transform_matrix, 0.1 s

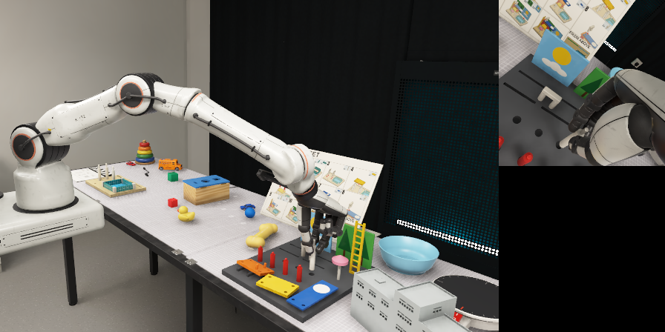R 557 -588 101, -1 0 -100, 100 0 -1, 3, tips 21 54 177, 34 79 179, 9 78 178, -14 59 83, -31 58 75. Base. Camera -280 -1204 587, 67 70 -25, 73 -68 3
matrix: 0.004 1.000 -0.006 0.557 1.000 -0.004 0.000 -0.588 0.000 -0.006 -1.000 0.101; gripper: 0.003; thumb: 0.021 0.054 0.177; index: 0.034 0.079 0.179; middle: 0.009 0.078 0.178; ring: -0.014 0.059 0.083; little: -0.031 0.058 0.075
base: 0.000 0.000 0.000

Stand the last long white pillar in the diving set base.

matrix: 0.005 1.000 -0.006 0.558 1.000 -0.005 0.000 -0.587 0.000 -0.006 -1.000 0.120; gripper: 0.000; thumb: 0.021 0.060 0.175; index: 0.033 0.075 0.177; middle: 0.009 0.076 0.177; ring: -0.014 0.060 0.083; little: -0.030 0.058 0.075
